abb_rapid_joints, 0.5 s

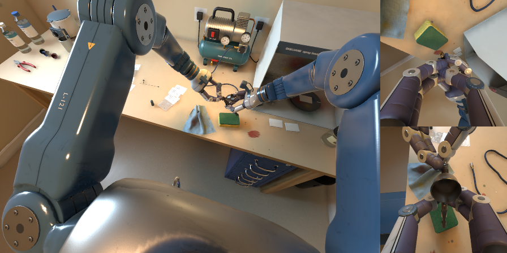R joints 122 -10 84 69 -50 -42, 608 1 117, 6 67 -74, 100 -5 3, 2, tips 0 -8 145, 12 11 146, -12 10 146. L joints 122 0 82 62 -59 104, 608 49 148, 1 -76 -65, 85 -34 41, 0, tips 0 -1 142, 12 -2 144, -12 2 141. Torso joints 690. Camera 142 21 676, 48 16 -86, 32 -95 -1
T_ROB_R: MoveAbsJ [121.7,-10.2,83.7,69.3,-50.1,-42.1], vmax, fine, tool0;
T_ROB_R: g_MoveTo 1.5;
T_ROB_R: Set_thumb [0.0,-8.1,144.8];
T_ROB_R: Set_index [11.5,11.1,145.6];
T_ROB_R: Set_middle [-11.5,9.9,145.8];
T_ROB_L: MoveAbsJ [122.0,0.3,82.5,62.3,-58.9,103.6], vmax, fine, tool0;
T_ROB_L: g_MoveTo 0.0;
T_ROB_L: Set_thumb [0.0,-0.8,141.8];
T_ROB_L: Set_index [11.5,-1.6,144.3];
T_ROB_L: Set_middle [-11.5,2.1,141.5];
Set_torso [690.2];

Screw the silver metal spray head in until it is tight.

T_ROB_R: MoveAbsJ [121.6,-10.4,83.8,69.3,-50.0,-42.2], vmax, fine, tool0;
T_ROB_R: g_MoveTo 0.0;
T_ROB_R: Set_thumb [0.0,24.0,123.2];
T_ROB_R: Set_index [11.5,-17.3,131.0];
T_ROB_R: Set_middle [-11.5,-17.3,130.3];
T_ROB_L: MoveAbsJ [121.9,0.3,82.1,62.3,-59.1,103.8], vmax, fine, tool0;
T_ROB_L: Set_thumb [0.0,-21.4,126.0];
T_ROB_L: Set_index [11.5,17.4,132.3];
T_ROB_L: Set_middle [-11.5,15.1,134.0];
